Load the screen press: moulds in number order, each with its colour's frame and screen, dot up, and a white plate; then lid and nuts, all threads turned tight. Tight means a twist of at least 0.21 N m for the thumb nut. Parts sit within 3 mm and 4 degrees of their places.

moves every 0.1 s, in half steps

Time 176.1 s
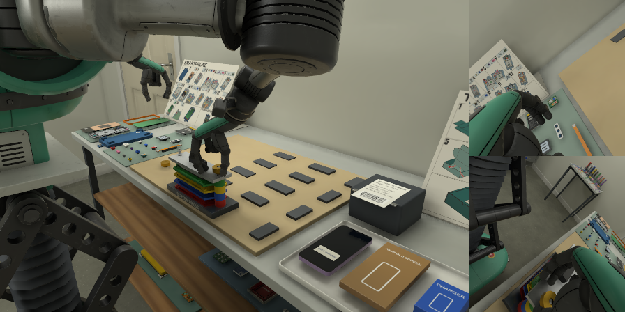C522 R480580426501600502413500550034t514521625i524570625m506570626r490541565l478539560e509503337 L429558537500600500422500437050t515486624i523421625m506421625r490459566l478461560e328499502

R547498516t502503500r500499501e504498517
R548500567t501500500e515498565
R517500572t499499500e514496564
R479502540m500496499
R454502480
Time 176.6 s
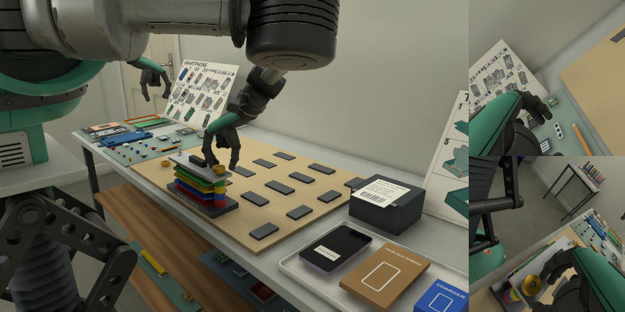C522 R485580435501600502413500550032t515524625i524571625m506571626r490540566l478539560e511502346 L429558538499600500422500437050t515486624i523421625m506421625r490459566l478461560e327499502

R453498434501502498500
R484500429m500501500
R521500457t506506499
R547500519
R547500568t501500500e515498565
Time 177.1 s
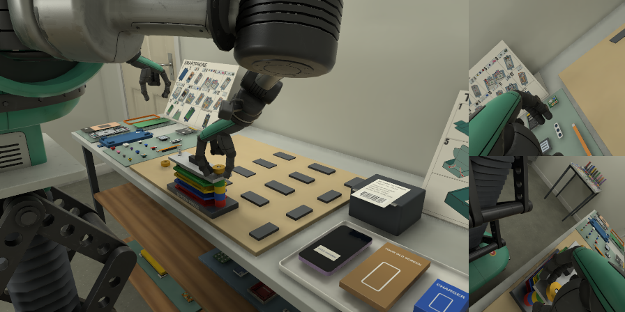C522 R484580425501600502413500550034t516524624i524570625m507575626r490540566l478539560e509503337 L428557536500600500422500437050t515486624i523421625m506421625r490459566l478461560e327499502

R519500574
R479500540t499499500m500496499
R454500480m500499500
R453498434
R486500430
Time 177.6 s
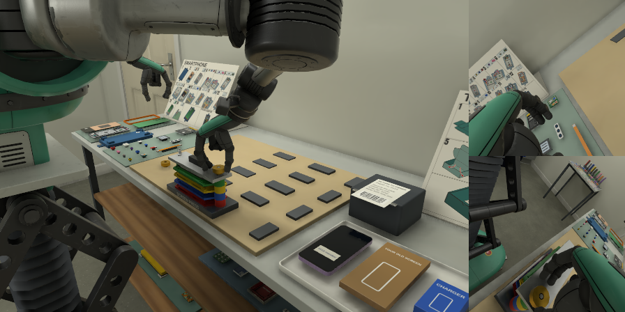C522 R480580429502600502414500550037t510518624i524570625m506570625r490540566l478539560e510502340 L429558537500600500422500437050t515486624i523421625m506421625r490459566l478461560e327499502

R519500459t506506500
R547500519t502502500e504496519
R548500567
R519500571
R479502540t499500500
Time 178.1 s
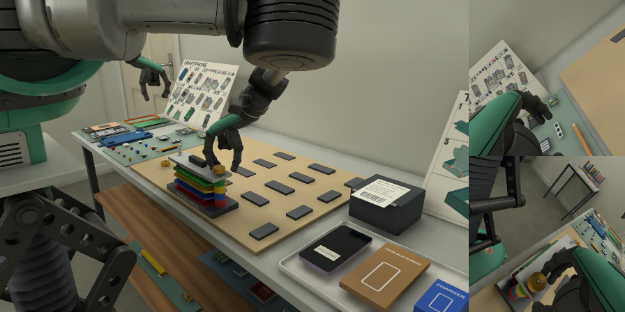C522 R487580433501600502413500550033t516523624i524572626m506571626r490540566l478539560e511502345 L429558537500600500422500437050t515486624i523421625m506421625r490459566l478461560e327499502

R453500481
R455498436e490492444
R486500430t502501500e488490440
R519500459t506506500
R547500519t502502500
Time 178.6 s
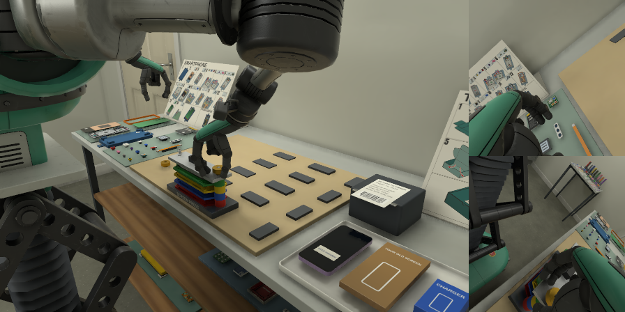C522 R482580423501600503414500550033t515523624i524570625m506570625r490540566l478539560e509501336 L429557536500600500422500437050t515486624i523421625m506421625r490459566l478461560e327499502

R548498567
R519500571
R479500540
R453500481
R452500436e490492447
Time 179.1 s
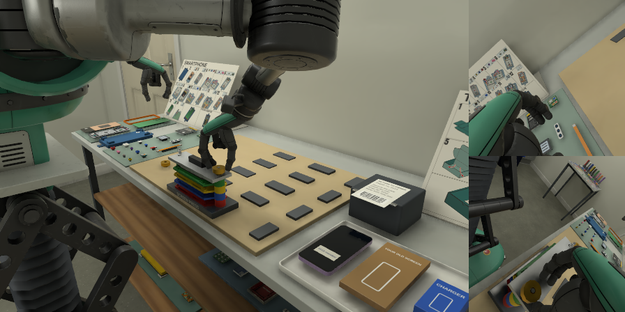C522 R483580433501600502414500550033t513522624i524571625m506569625r490540566l478539560e511502344 L429558538499600500422500437050t515486624i523421625m506421625r490459566l478461560e327499502

R484500429t502501500e487492442
R521498457t505506500e490498463
R547500519t501502500e504502517
R550502568e514506564
R520500572e513502566
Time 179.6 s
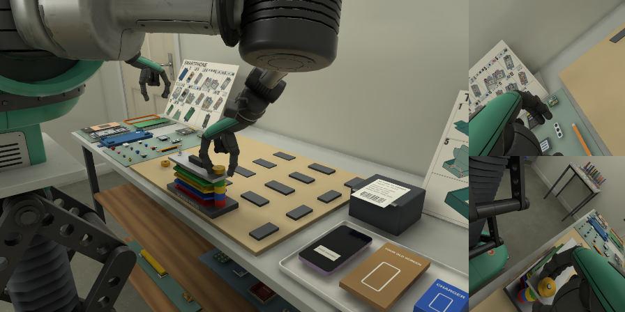C522 R486580429501600502413500550036t515523625i525574626m507574626r490540566l478539560e510502342 L428557537500600500422500437050t515486624i523421625m506421625r490459566l478461560e327499502

R479500540
R451500480
R453498434
R484500432
R517500452t505506499
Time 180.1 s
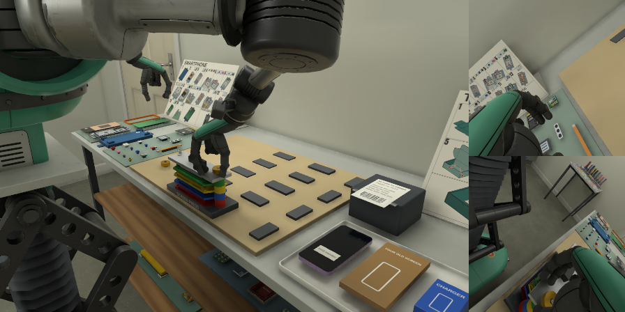C522 R480580425501600503414500550034t514522625i524570625m506570625r490540566l478539560e509502337 L429557537500600500422500437050t515486624i523421625m506421625r490459566l478461560e328499502

R524500478t501502500
R512500495
hold
hold
R523498541e512496544
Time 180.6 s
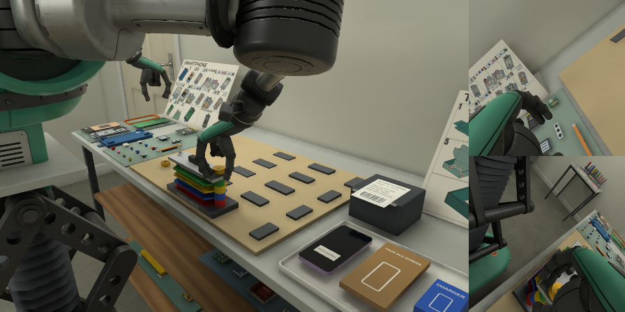C522 R483580422501600502414500550032t515524625i524570625m506571625r490540566l478539560e508502334 L429558537500600500422500437050t515486624i523421625m506421625r490459566l478461560e327499502

R539498578e518500578
R518498575e513502571
R479500540m499496499e506496534
R453504481e499494483
R454500437
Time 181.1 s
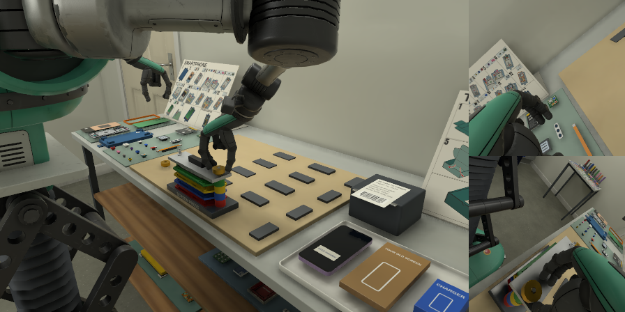C522 R483581433501600502414500550032t513523625i524571625m506568625r490540566l478539560e511501345 L429558538499600500422499437050t515486624i523421625m506421625r490459566l478461560e327499502

R484500429m501502501
R519498456t506506499m501501500
R547498519t502502499
R550500568
R517500572t499499500e513498566
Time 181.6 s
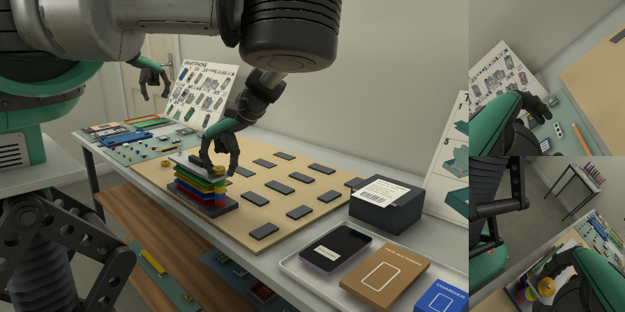C522 R486580429501600502413500550036t516524624i525575626m507574626r490540566l478539560e510502342 L428557537500600500422500437050t515486624i523421625m506421625r490459566l478461560e327499502

R479500540m499496499
R453500481
R453500434
R484500429m500502501
R521500457t506506500
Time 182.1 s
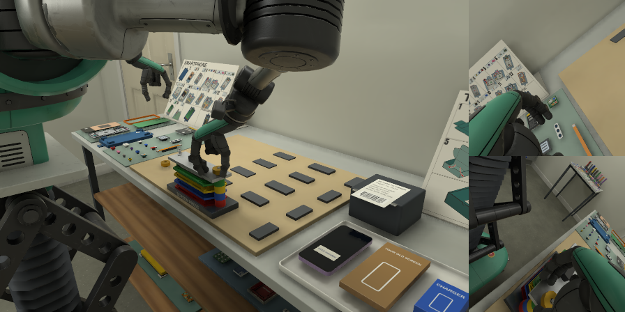C522 R480580425501600502414500550034t514521624i524570625m506570625r490540566l478539560e509501337 L429558537500600500422500437050t515486624i523421625m506421625r490459566l478461560e328499502

R547500519t502502500e504496519
R547500568
R519500574
R479502540m500496499
R454500480
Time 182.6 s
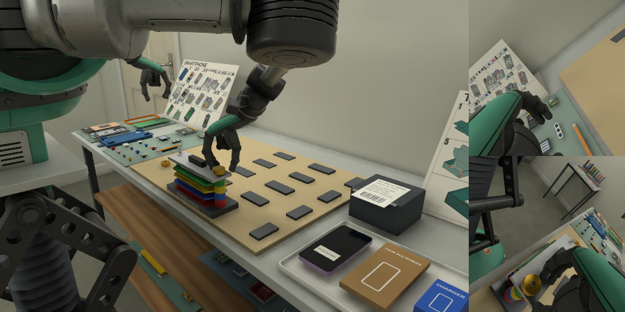C522 R485581435501600502414500550033t516523624i524571625m506571625r490540566l478539560e511502347 L429558538499600500422500437050t515486624i523421625m506421625r490459566l478461560e327499502

R453498434t499500500e491490443
R483500430t501501500m500503501e488494440
R519500459t505506500m500501500e491498461
R547498519t501502500e503504518
R548500567e514502564
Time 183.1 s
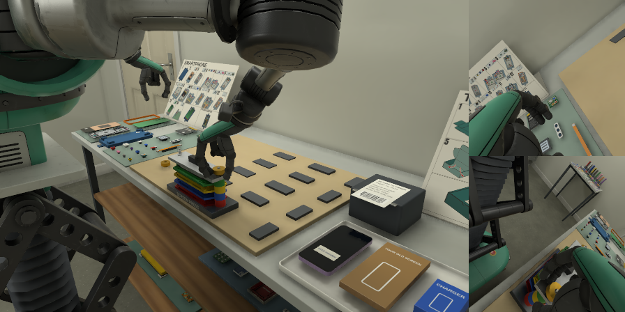C522 R484581425501600502413500550034t515524624i524570625m507574626r490540566l478539560e509501338 L428557536500600500422500437050t515486624i523421625m506421625r490459566l478461560e327499502

R519500571
R479502537
R453500481
R454500437
R484500432
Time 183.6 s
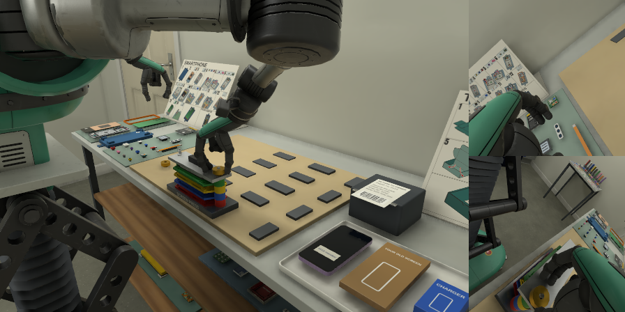C522 R481581429502600502414500550037t510518625i524570625m506570625r490540566l478539560e510501341 L429558537500600500422500437050t515486624i523421625m506421625r490459566l478461560e328499502

R519498459t506506500
R547498519t502502500e504496517
R548500567e514498564
R519500571e511502567
R478502539e504502535
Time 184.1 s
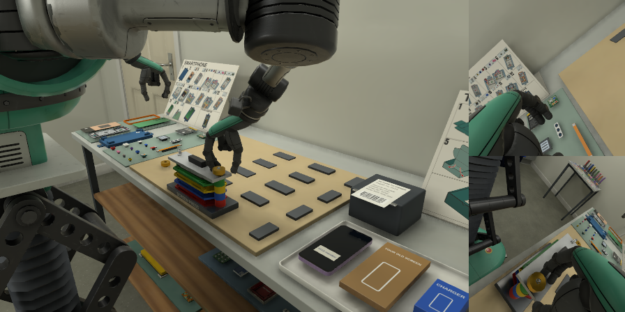C522 R487581433501600502414500550033t516524625i524572626m507571625r490540566l478539560e511501346 L429558537500600500422500437050t515486624i523421625m506421625r490459566l478461560e327499502

R451502480e498498487
R453500434e491492445
R483500430t501501500m500503501
R519498459t505506499
R547500519t501502499
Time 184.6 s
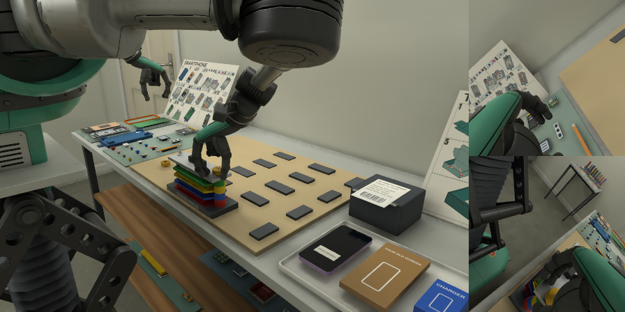C522 R482581424502600503414500550032t515523625i524570625m506570625r490540566l478539560e509500337 L429557537500600500422500437050t515486624i523421625m506421625r490459566l478461560e327499502

R548500567
R519500571t500499500m499495499
R479500540e506494536
R453500481e499488489
R454498440
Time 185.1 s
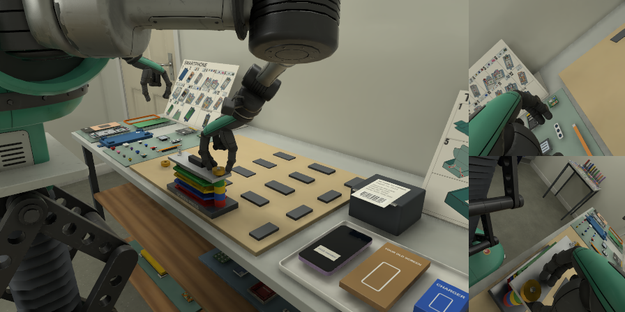C522 R483581433501600502414500550032t514522624i524570625m506568625r490540566l478539560e511500346 L429558538499600500422500437050t515486624i523421625m506421625r490459566l478461560e327499502

R484500457m501503501
R518498497t504507500
R527500515t501503500
Rt500501500
hold
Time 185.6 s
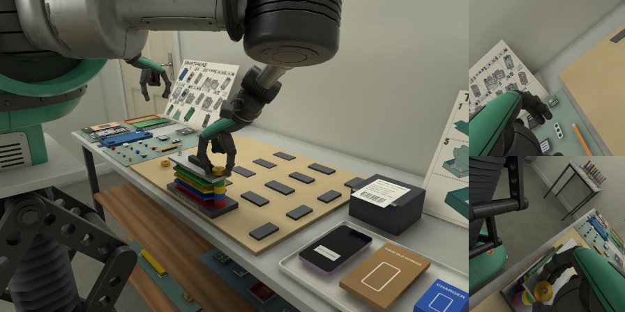C522 R483581429501600502414500550032t515524624i524570625m507570626r490540566l478539560e510500342 L429558537500600500422500437050t515486624i523421625m506421625r490459566l478461560e327499502

R498498499
hold
hold
R499496526
R498492540
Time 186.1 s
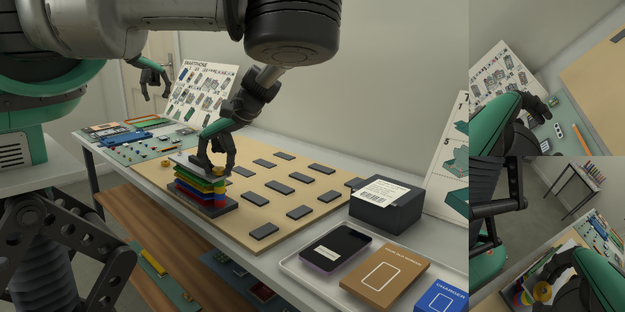C522 R483581431501600502414500550032t515523624i524570625m507570626r490540566l478539560e511500344 L429557537500600500422500437050t515486624i523421625m506421625r490459566l478461560e327499502

R479494500
R466498448t500501500e492490451
R486500433e488492440
R517498455t506508500e490500463
R547498513t502503500e503504515
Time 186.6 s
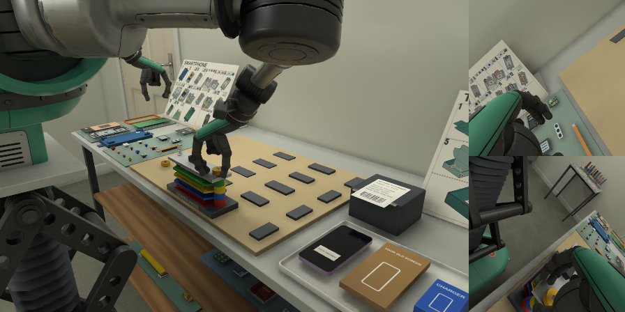C522 R482580424501600503414500550033t515523625i524570625m507571626r490540566l478539560e509499337 L429557537500600500422500437050t515486624i523421625m506421625r490459566l478461560e327499502

R549500565t500501500e514504561
R517502572500500500500t499499500m499495499e513502566
R479500540m499496499
R453500481
R453500434
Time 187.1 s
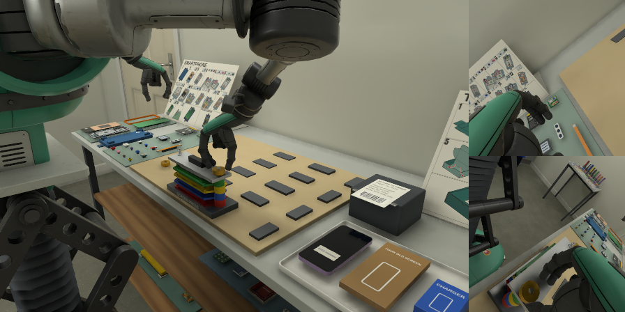C522 R482580433501600502413500550032t512523624i524571625m506570625r490540566l478539560e511500346 L429558538499600500422500437050t515486624i523421625m506421625r490459566l478461560e327499502

R484500429m500501500
R517500455t511506500
R545500517t503503500e504494517
R548500567
R520498572t499500500
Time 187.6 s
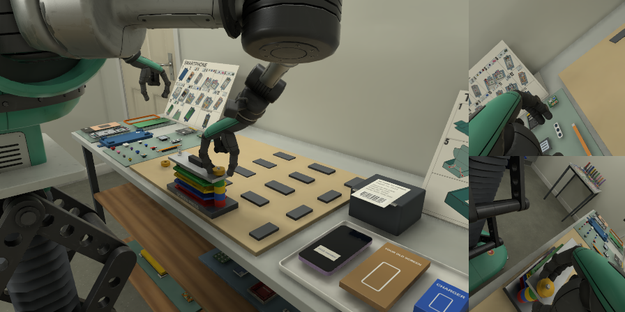C522 R486580429501600502413499550036t516524625i525575626m507574626r490540566l478539560e511499343 L428557536500600500422500437050t515486624i523421625m506421625r490459566l478461560e327499502

R481500541m500496499
R453502481m500499500
R452500436
R484500429e488494437
R519500456t507506500
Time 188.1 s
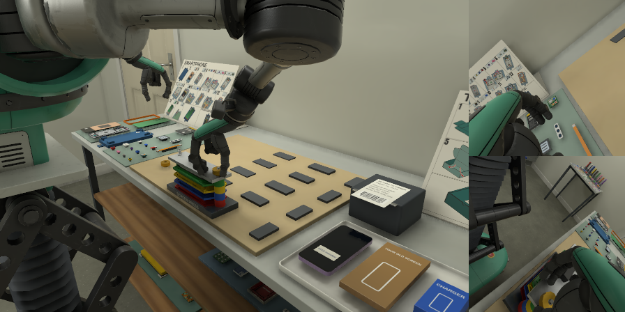C522 R480580425501600503413500550034t513521625i524570625m506570625r490540566l478539560e510499338 L429558537500600500422500437050t515486624i523421625m506421625r490459566l478461560e328499502

R547498519t502503500
R548500567t501501500
R520500572
R481500541m499496499e506494536
R453500481m500499500e499488486
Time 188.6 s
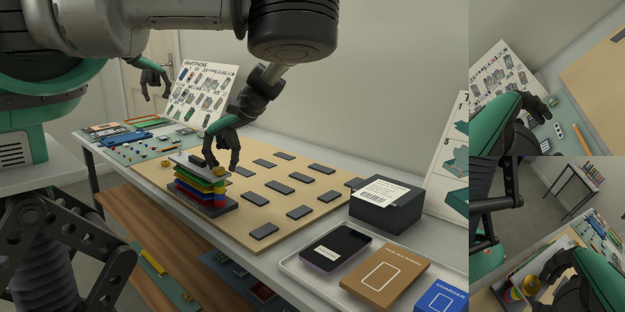C522 R485581435501600502413500550032t515524625i524571625m506570625r490540566l478539560e511500347 L429558538499600500422500437050t515486624i523421625m506421625r490459566l478461560e327499502

R452498436e491490445
R483500430t501501500
R519500459t506506499
R548500517t501502500
R548500567
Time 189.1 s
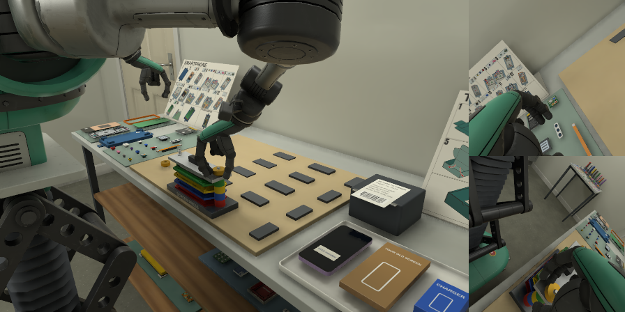C522 R484580425501600502413499550034t515523624i524570625m508575627r490540566l478539560e510499339 L428557536500600500422500437050t515486624i523421625m506421625r490459566l478461560e327499502

R519500574
R481500541m499496499e506492539
R453500481
R452498436
R483500430m501503501
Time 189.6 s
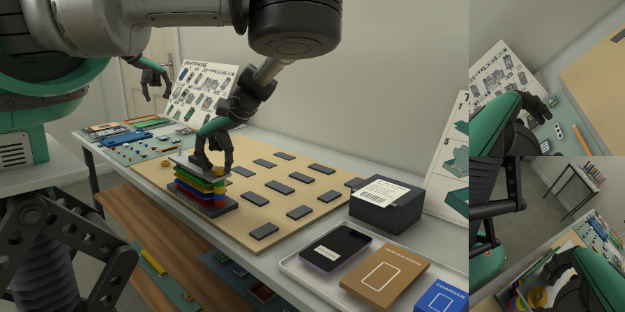C522 R481580429501600502414500550037t509518625i524570625m506569625r490540566l478539560e511499342 L429558537499600500422500437050t515486624i523421625m506421625r490459566l478461560e327499502

R519500456t507506499
R547500516t502503499e503500515
R548500567t500501500e513500566
R519498574t499500500m498495498e511500567
R479502540e506498534
